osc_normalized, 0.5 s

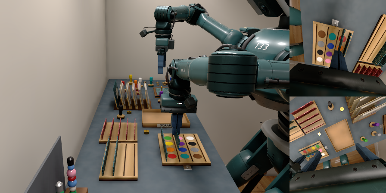R 400 -195 242, 0 -1 -100, -17 -98 1, 110. L 369 77 90, 1 -4 -100, 100 1 1, 2. Base. Camera 495 853 466, -2 -95 -32, -100 2 2

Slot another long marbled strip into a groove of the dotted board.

[0.000, 0.000, 0.000, 0.000, 0.000, 0.000, -1.00, -0.056, -0.026, -0.186, 0.000, 0.000, 0.000, 1.00, 0.000, 0.000, 0.000]
